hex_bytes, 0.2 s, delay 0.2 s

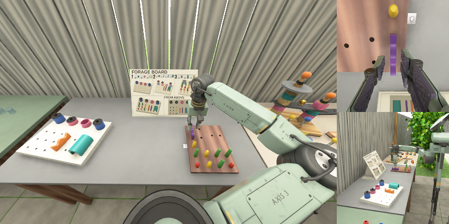R 133 469 406, 0 100 0, -100 0 1, 29. Base. Head 0 42. Camera 553, 0 67 74, 100 0 0

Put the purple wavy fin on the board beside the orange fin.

7F380A8FD800800800C21800800800800800
